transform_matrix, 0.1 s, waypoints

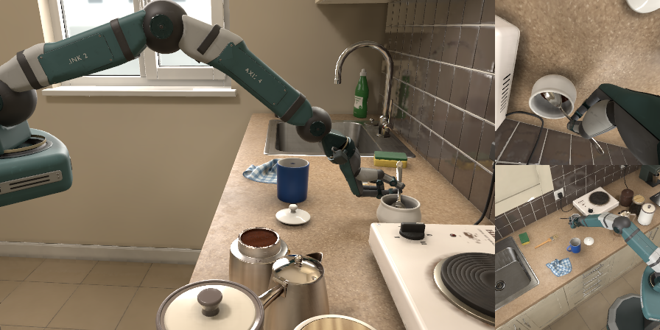R 699 -484 75, 62 -77 -15, 17 32 -93, 0, tips 16 39 124, 17 52 124, 6 45 63. Camera -65 -890 412, 60 73 -33, 77 -64 -1
matrix: -0.764 0.174 0.621 0.699 -0.553 0.320 -0.770 -0.484 -0.333 -0.931 -0.148 0.075; gripper: 0.000; thumb: 0.016 0.039 0.124; index: 0.017 0.052 0.124; middle: 0.006 0.045 0.063

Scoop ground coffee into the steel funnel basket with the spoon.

matrix: -0.749 0.128 0.650 0.699 -0.597 0.295 -0.746 -0.482 -0.287 -0.947 -0.145 0.074; thumb: 0.017 0.050 0.120; index: 0.019 0.043 0.121
